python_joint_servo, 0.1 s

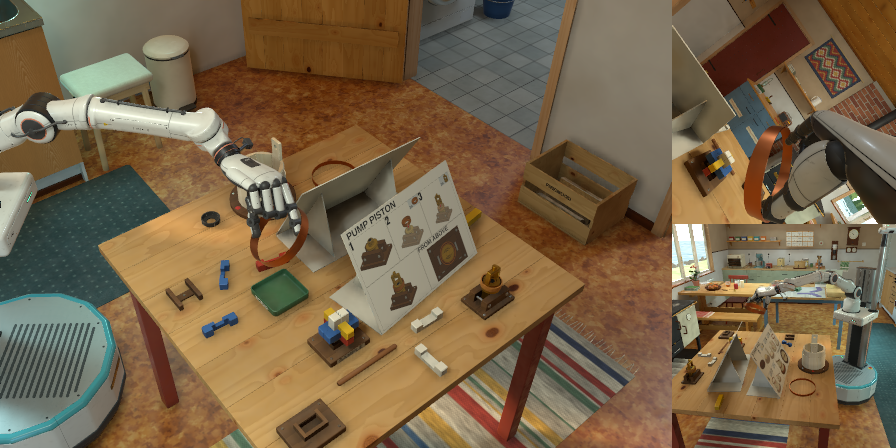R joints 8 56 39 -75 50 38, 942 -287 323, 17 -53 -83, 77 -45 44, 75, tips 23 4 179, 22 139 179, 9 61 105, -14 57 94, -30 56 85. Torso joints 535. Base. Camera 1059 -1517 1464, 2 74 -68, 100 -2 0
arm.servo_j([0.145, 0.982, 0.682, -1.301, 0.879, 0.656])
arm.gripper.move(0.075)
arm.move_thumb(0.023, 0.004, 0.179)
arm.move_index(0.022, 0.139, 0.179)
arm.move_middle(0.009, 0.061, 0.105)
arm.move_ring(-0.014, 0.057, 0.094)
arm.move_little(-0.030, 0.056, 0.085)
torso.move(0.535)
base.move(0.000, 0.000, 0.000)

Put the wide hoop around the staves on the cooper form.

arm.servo_j([0.147, 0.985, 0.676, -1.296, 0.877, 0.653])
arm.gripper.move(0.129)
arm.move_thumb(0.022, -0.036, 0.167)
arm.move_index(0.021, 0.174, 0.163)
arm.move_middle(0.009, 0.062, 0.105)
arm.move_little(-0.030, 0.056, 0.084)
base.move(0.002, 0.035, -0.089)
